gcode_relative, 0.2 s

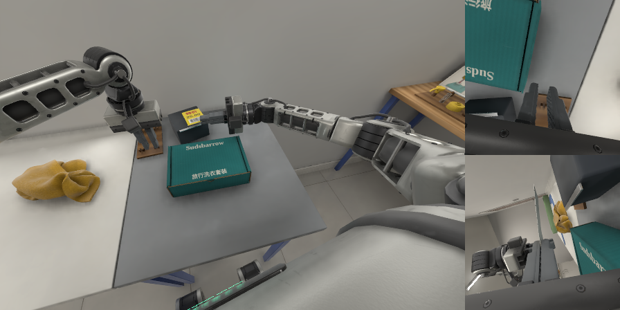R 537 -110 935, 27 96 -6, -6 -4 -100, 0. L 505 58 924, 0 0 -100, 17 98 0, 15. Base. Head -23 50. Camera 111 -30 1274, 59 -25 -77, -38 -92 0

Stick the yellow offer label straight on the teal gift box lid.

T1 G91 G1 X-44.0 Y-6.6 Z4.2 A0.1 B2.8 C-4.2 S0.1
